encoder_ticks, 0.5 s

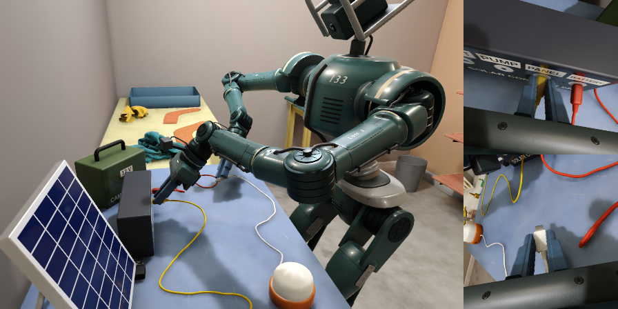R joints 72 60 -102 136 -158 34 95, 385 -72 66, 50 64 -58, 35 -77 -53, 17. L joints 75 19 -87 92 -143 75 73, 581 19 71, 65 -6 -76, -9 -100 -1, 13. Torso joints 380. Base. Camera 640 756 490, -30 -87 -38, -95 32 2
2870,2734,887,3596,247,2439,3127,17,2903,2264,1060,3094,424,2900,2880,13,380,0,0,2048

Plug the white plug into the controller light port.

2870,2734,887,3597,247,2440,3127,0,2904,2263,1061,3097,425,2904,2881,24,379,1,0,2047
